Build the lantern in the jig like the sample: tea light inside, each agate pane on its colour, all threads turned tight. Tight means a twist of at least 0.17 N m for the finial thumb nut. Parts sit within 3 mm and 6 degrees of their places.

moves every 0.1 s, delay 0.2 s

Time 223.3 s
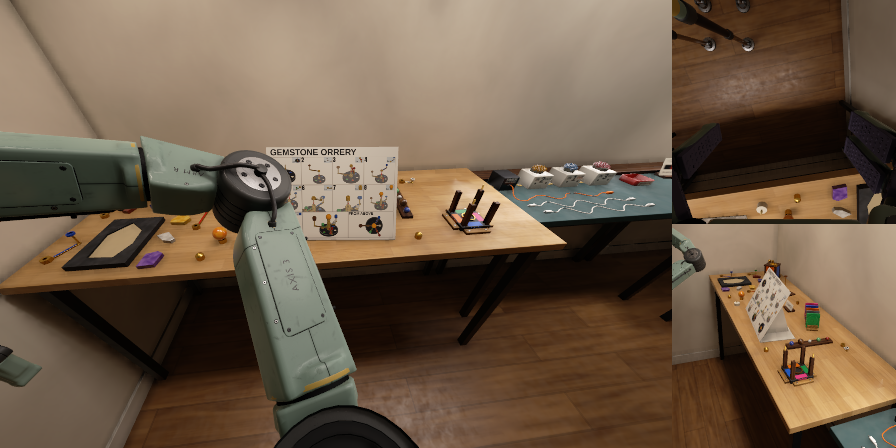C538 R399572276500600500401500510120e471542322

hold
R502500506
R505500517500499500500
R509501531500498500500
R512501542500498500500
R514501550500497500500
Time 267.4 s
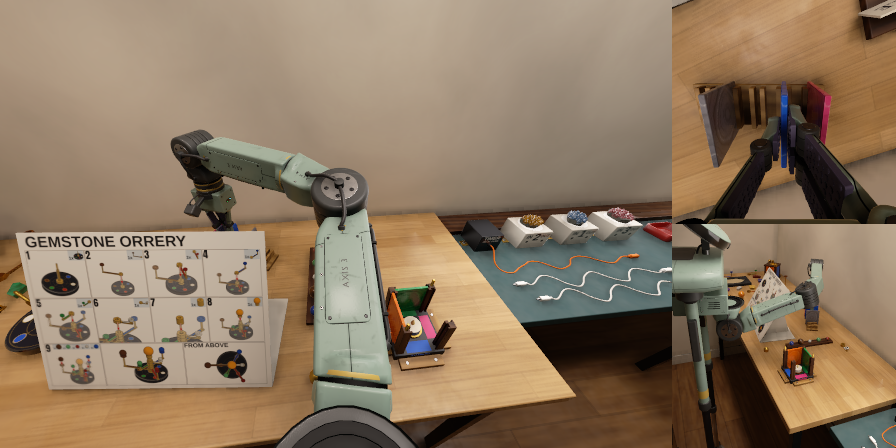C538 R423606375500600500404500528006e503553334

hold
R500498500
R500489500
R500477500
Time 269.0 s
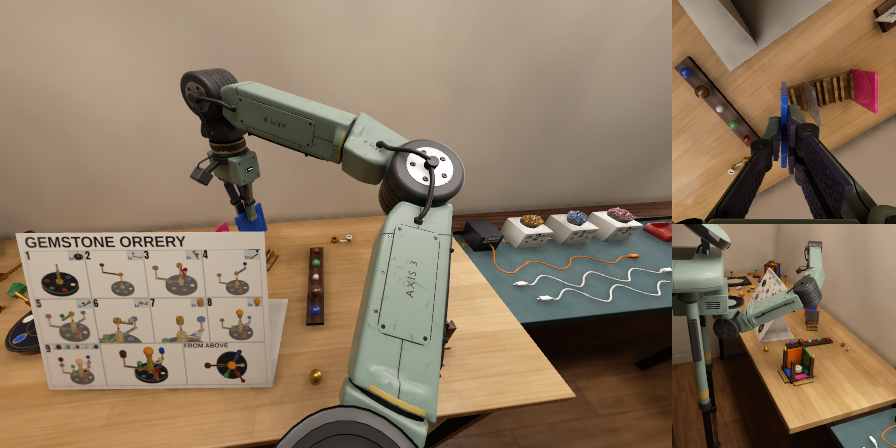C538 R450577359500600501415499552005e532538322

R548496471499514500500
R547496472499514500500
R547497472499513500500
R548497472499513500500
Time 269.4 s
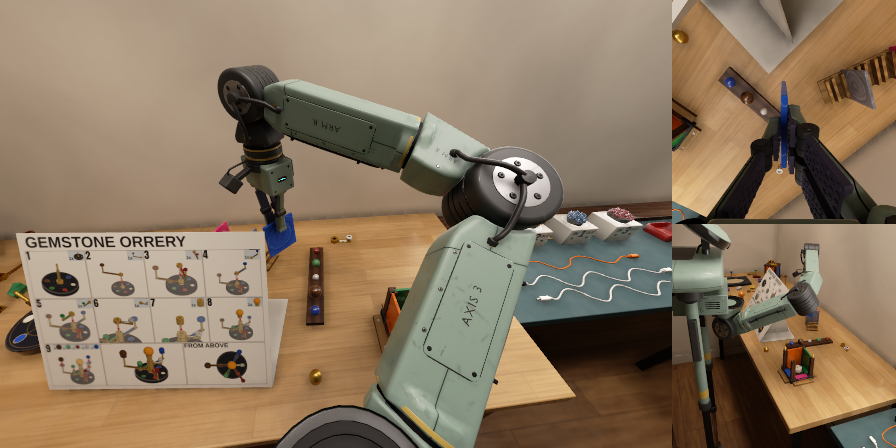C538 R472575346500600501428499569005e552537309

R547496472498513499500
R547496472499514499500
R548496472499514500500e531507452
R549496471499513500500e528504445
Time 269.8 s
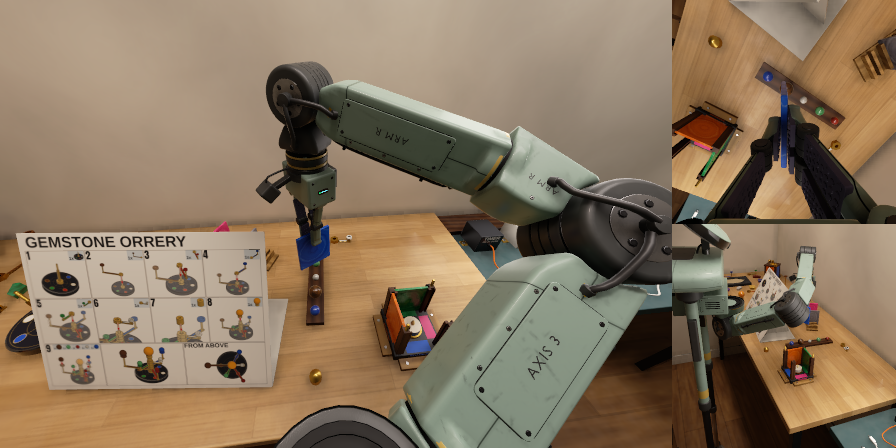C538 R492573334500600501442499582005e569538293

R549496471499513500500e524504443
R547497472499513500500e520509447
R548497472499514500500
R547496472499513500500e512511446
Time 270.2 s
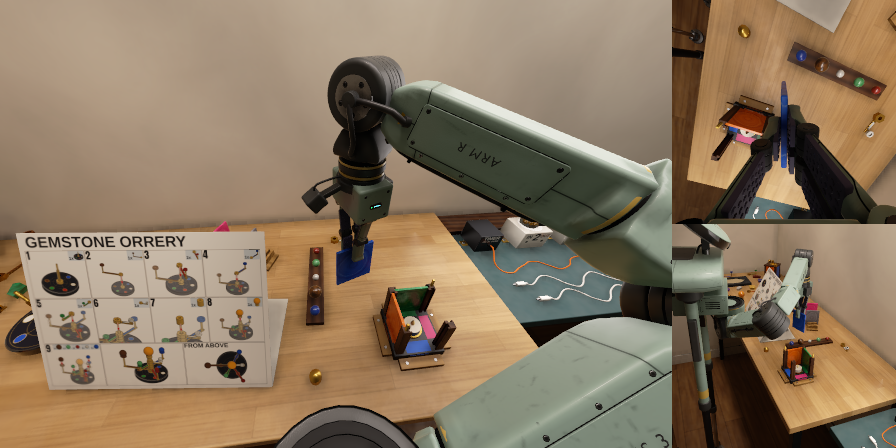C538 R512571322500600501459499591005e581541271

R547496473500513499500e504501438
R545498473500513499500e498499437
R536507479499510500500e497503449
R525517486499507500500e494501460
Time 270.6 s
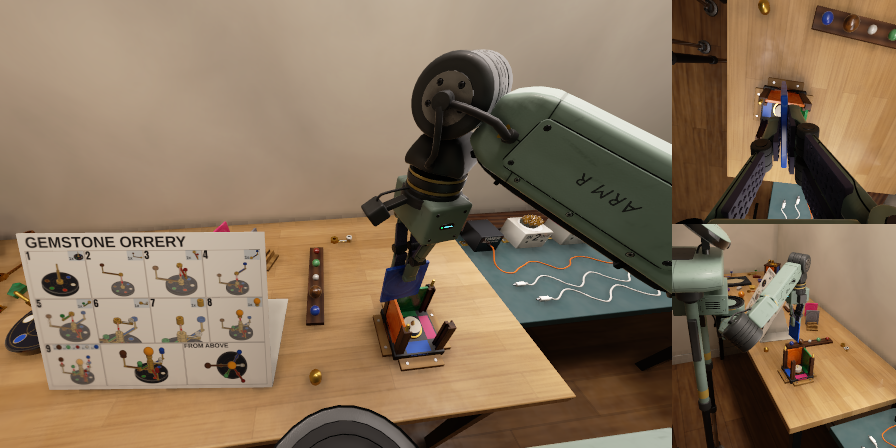C538 R533570310500600500478499598005e586545247

R514521493e496502474
R505519497
R500514499
R500509500
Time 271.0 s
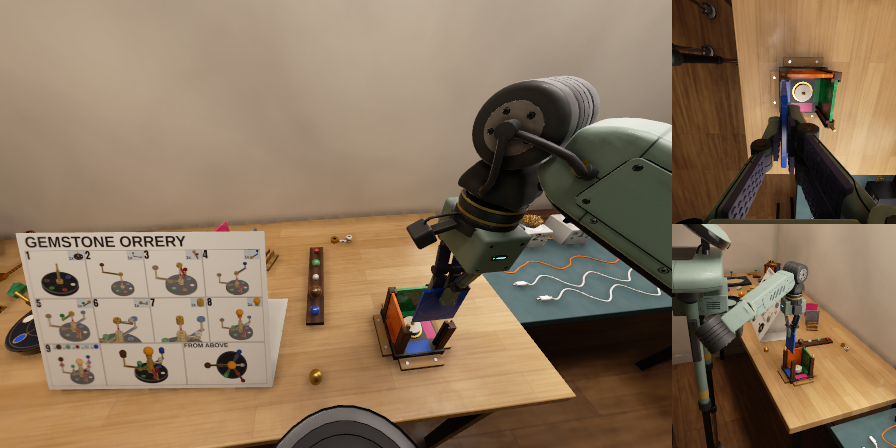C538 R544575304500600500489500599005e584545229

R500504500
hold
hold
hold
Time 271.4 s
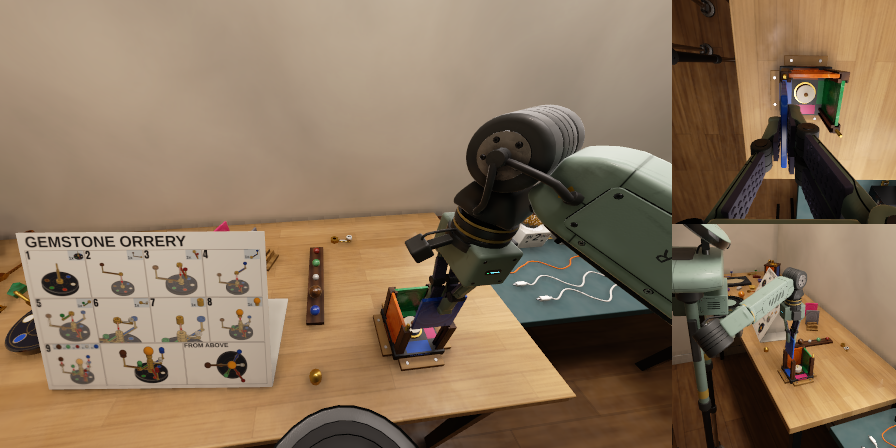C538 R544580303500600500489500599005e585548228

R500500500501501500500
R500502500
R500504500
R499505500
R499505500
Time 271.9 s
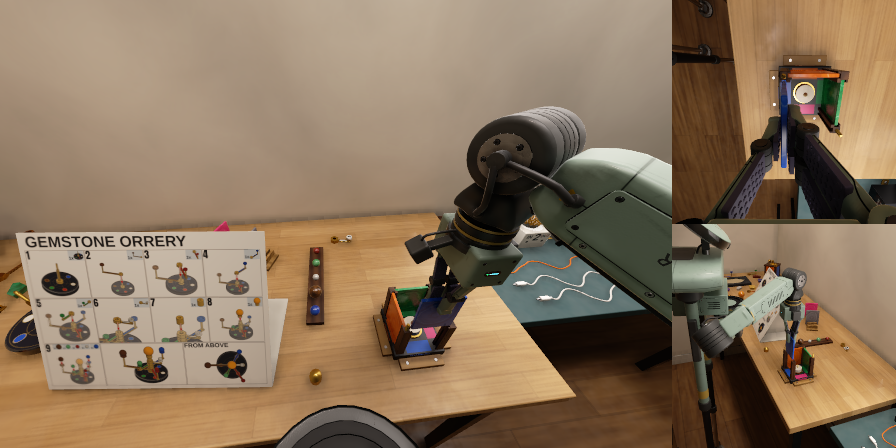C538 R544580303500600501490499599005e585548228

R500504500
R501503500
hold
R500500500
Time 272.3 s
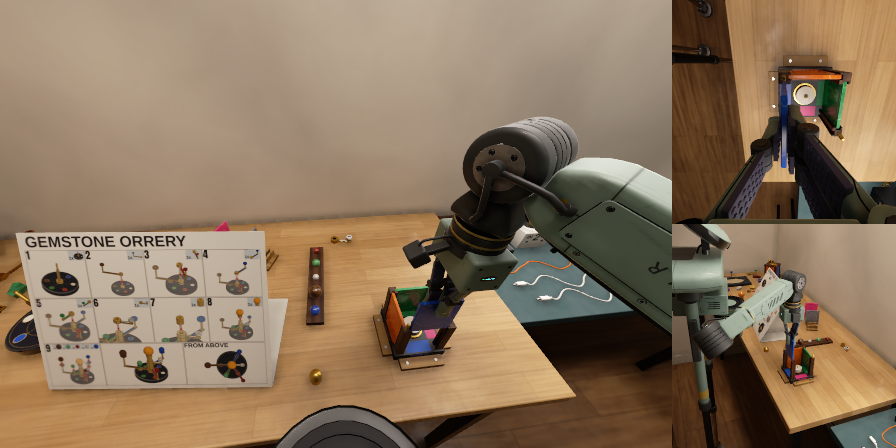C538 R544582303500600501490499599005e586549228

hold
hold
R500508500
R500517500
R500525500
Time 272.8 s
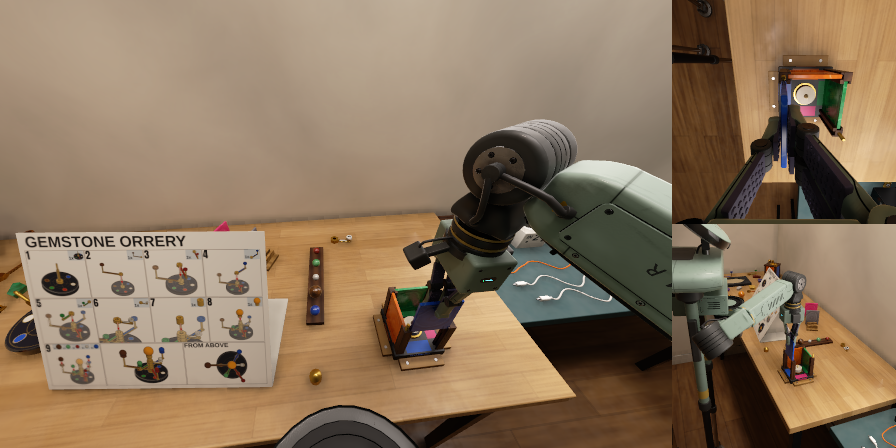C538 R544583303500600501490499599005e586549228

R500528500e503512496
R500529500e503511496
R500525500
R500521500
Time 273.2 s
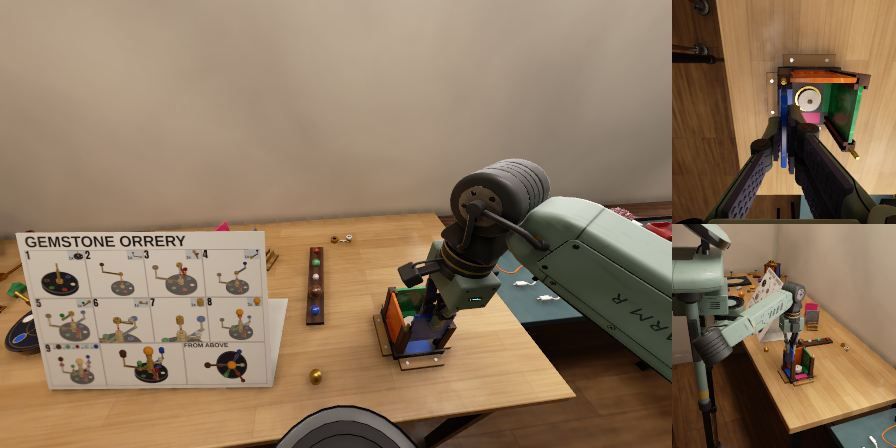C538 R544592303500600500490500599005e587554227

R500516500
R500510500
R500506500
R500503500
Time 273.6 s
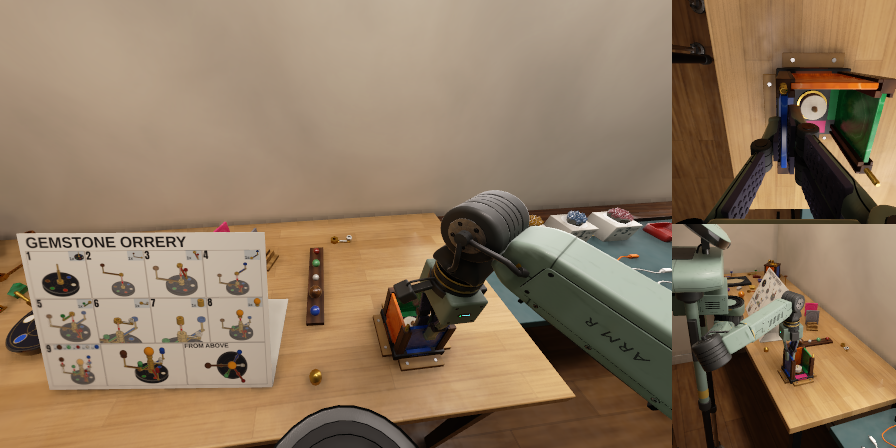C538 R544603303500600501490499599005e588559226

hold
hold
R500500500500500500516
hold
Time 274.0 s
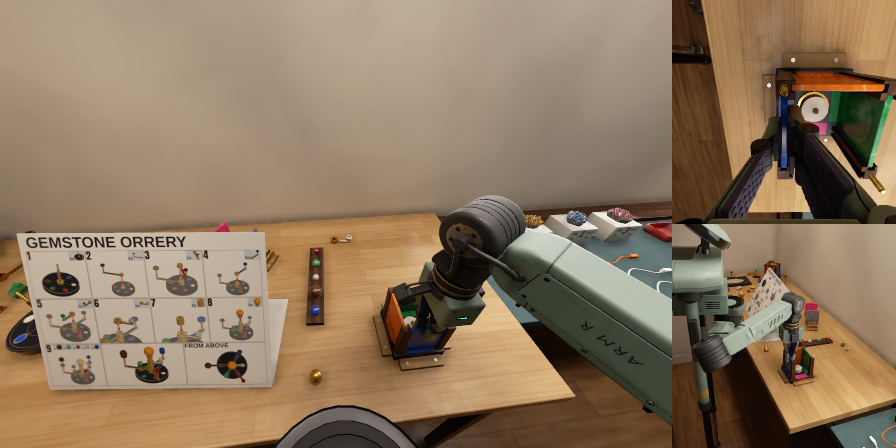C538 R544604303500600501490499599005e588560226

hold
hold
hold
hold
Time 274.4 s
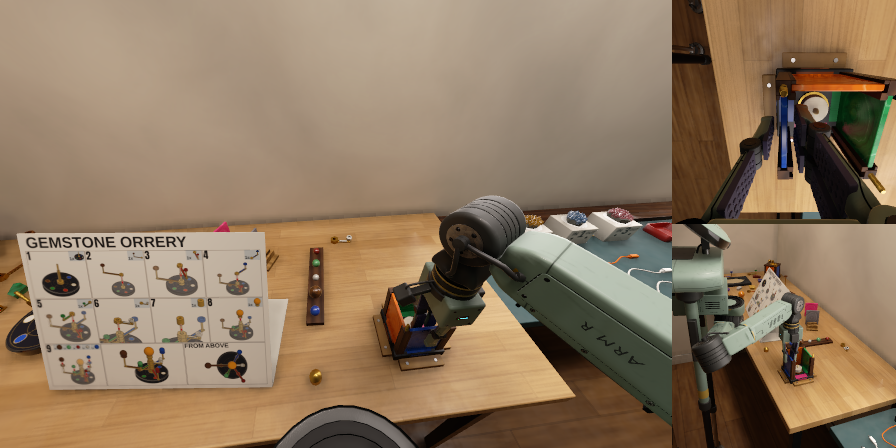C538 R544604303500600501490499599021e588560226

R500494500
R500483500
R498469501
R496457504500499500500
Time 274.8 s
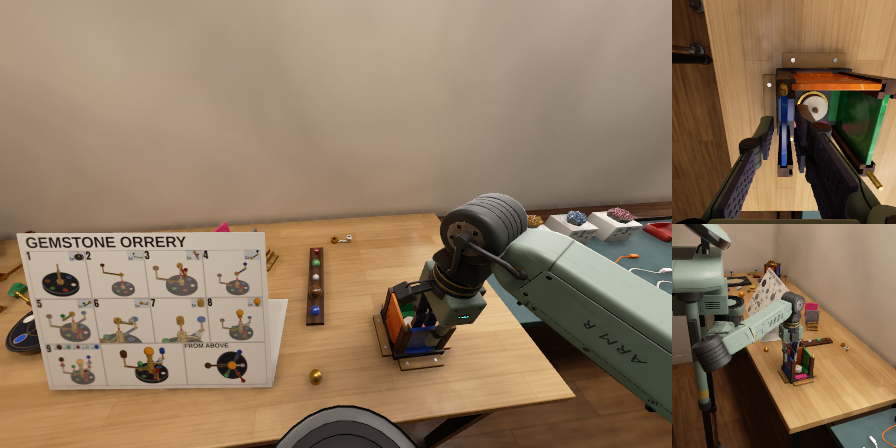C538 R544602303500600501490499599022e588559226

R491452512500496500500e494471520
R483455521499493500500e494467533
R475462529499491500500e494471546
R469469535500489500500e498485561
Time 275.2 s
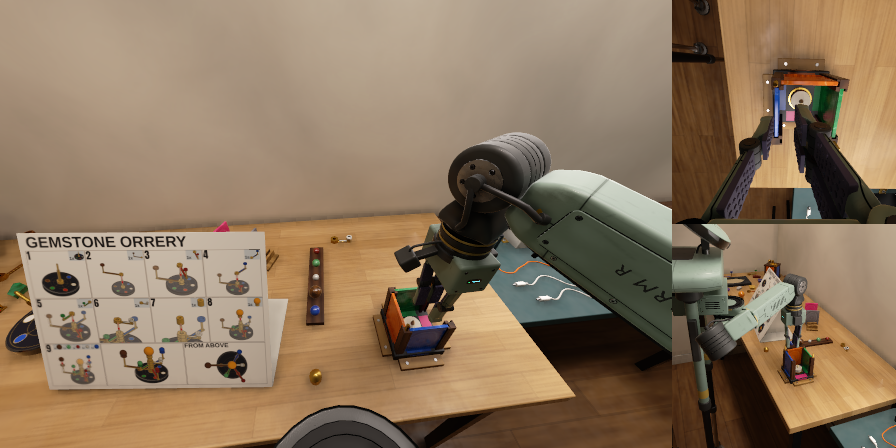C538 R542584307500600501486499599022e587550230

R464476536500487500500e495489565
R459483535500487500500e490490564
R454488531500487500500e485490561
R450492529500487500500e481493560
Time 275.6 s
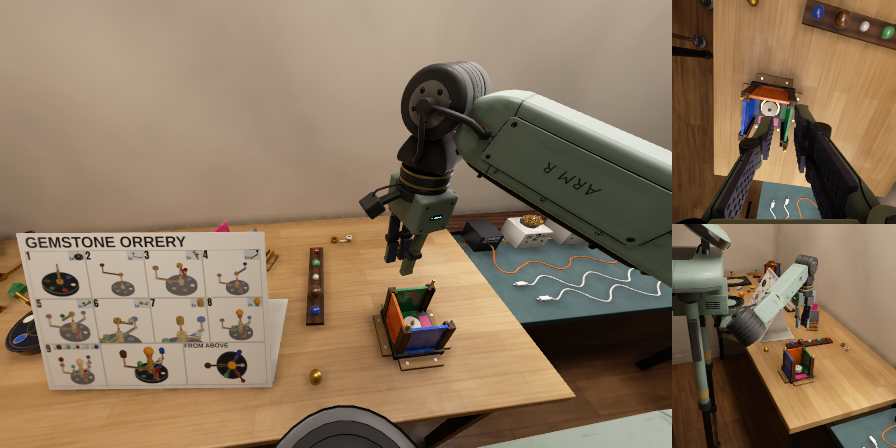C538 R530572319500600500472500596022e584542253

R450495526500487500500
R449496525501487501500
R449496525501488501500
R448496525501488500500
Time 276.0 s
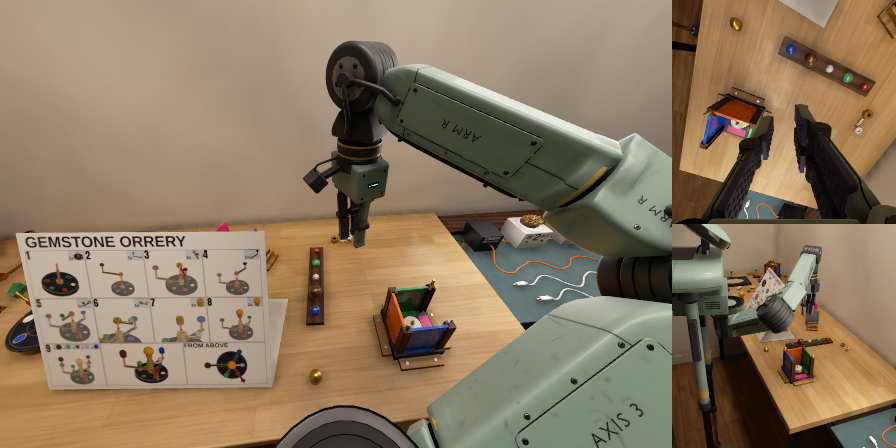C538 R508568333501600499452501588022e576537279

R450496525501488500500e465502549
R449496525501487501500e462507549
R449497526500487501500
R449497525501488500500
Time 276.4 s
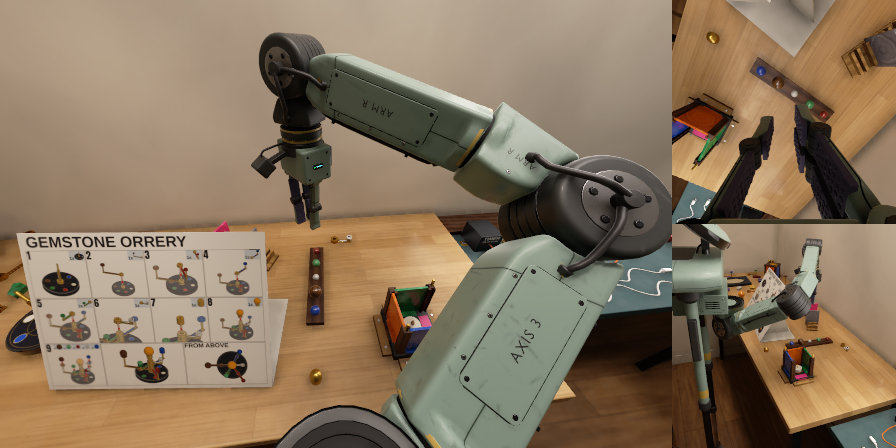C538 R486566343501600500437501578022e562534299

R449496524501488500500
R449496525501487501500
R450496525501488501500
R450496526501488501500
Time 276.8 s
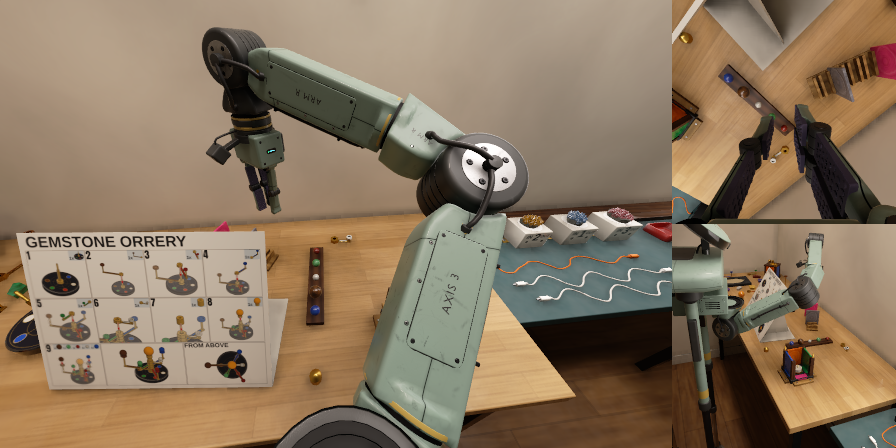C538 R464564354501600499424501565022e542534315

R449496525501487500500
R449496526501487500500
R450496525501488501500
R450496526501488501500
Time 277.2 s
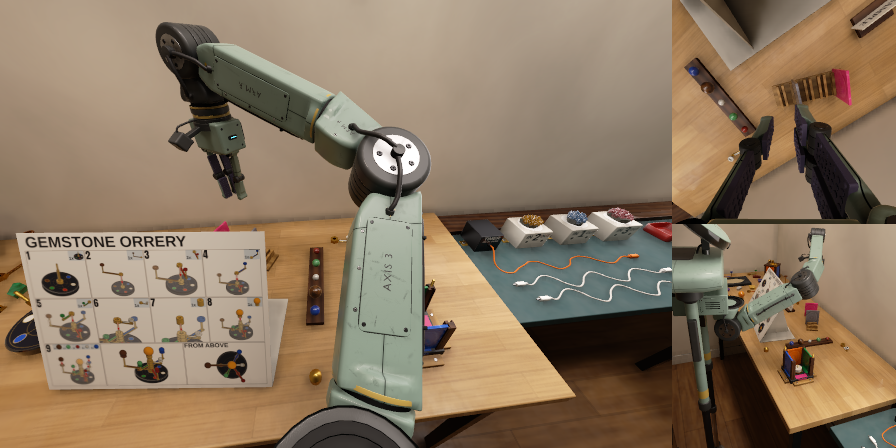C538 R445563363500600499414501552022e518535324

R454498524501488500500
R458501521502490500500
R470507516502493500500
R483513510501495501500
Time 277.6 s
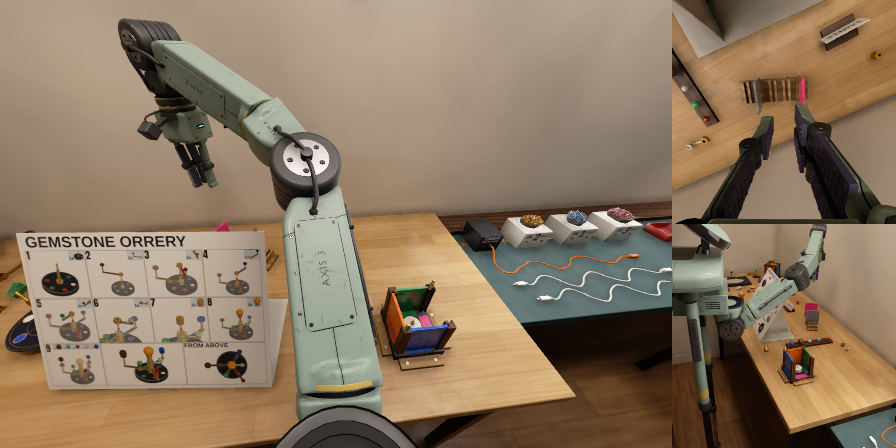C538 R422561374500600499406501534022e490537326

R493515506
R498512503
R500507501501500500500
hold
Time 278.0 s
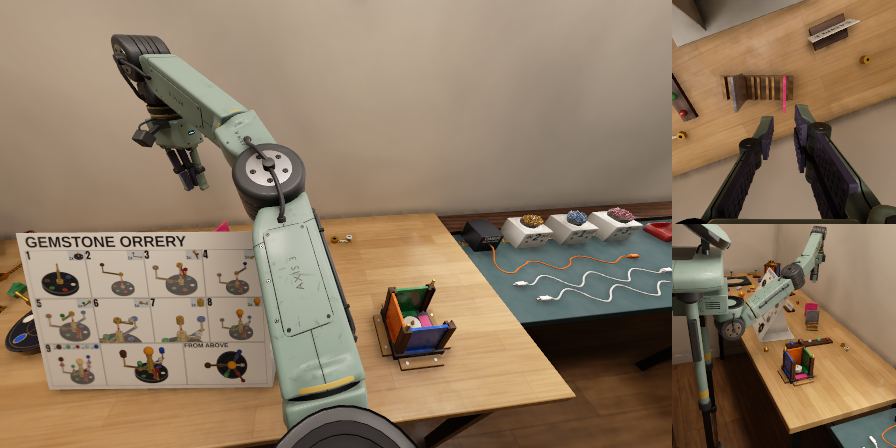C538 R415566378500600499404500528022e478540324

hold
R500500501
hold
hold
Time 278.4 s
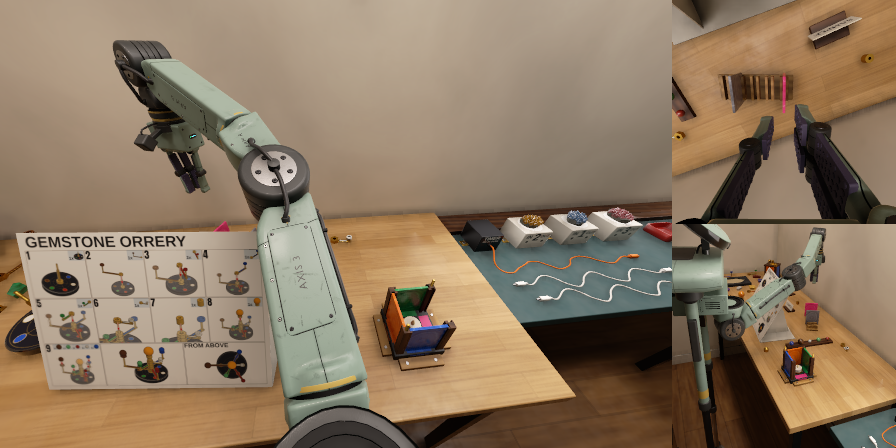C538 R415567378500600500404500528022e480541325

R500510500
R500522500
R501535501
R500543500
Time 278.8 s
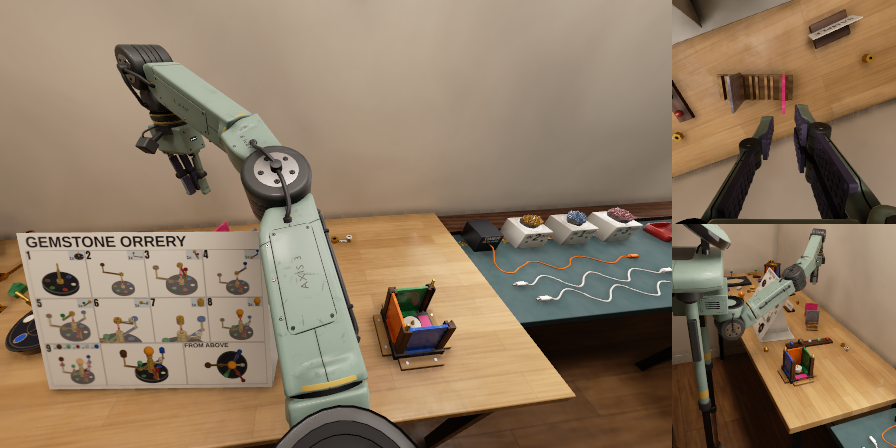C538 R415569378500600500404500529022e480541326

R500547500
R500549500
R500542500
R500534500
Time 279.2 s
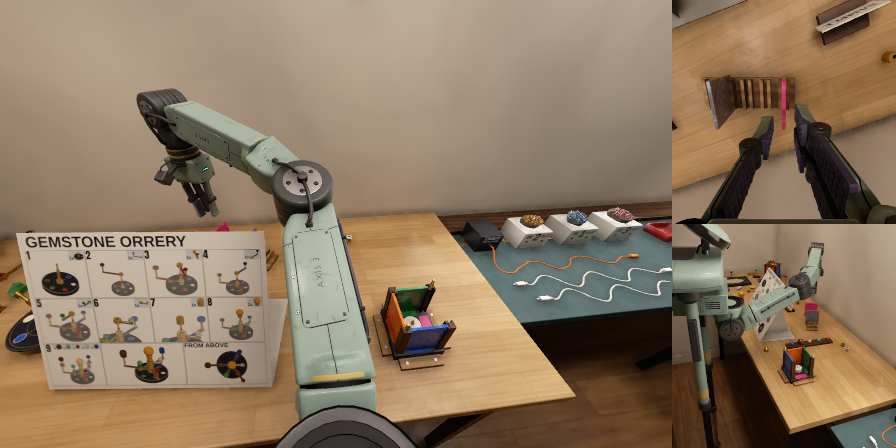C538 R415589378500600500404500529022e488549331

R500526500
R500520500
R500513500
R500509500
